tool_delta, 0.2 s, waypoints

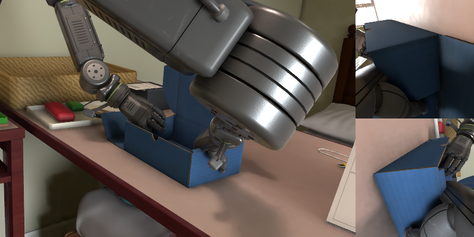R 109 298 719, 40 82 40, -70 0 71, 8, tips 11 29 103, 17 50 104, 3 50 103, -10 49 101, -23 51 92. L -25 290 894, 63 59 51, -57 -11 82, 0, tips 16 -34 105, 24 -45 105, 4 -43 104, -10 -41 102, -23 -41 92. Base. Camera 1124, 3 27 96, 100 -10 0

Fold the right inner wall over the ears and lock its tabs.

R505499511500500499492t504517494i500494498m500498500r500500500l500501500 L505499502501497501500t501468482i492514493m500505497r501503498l500500500 B500500500
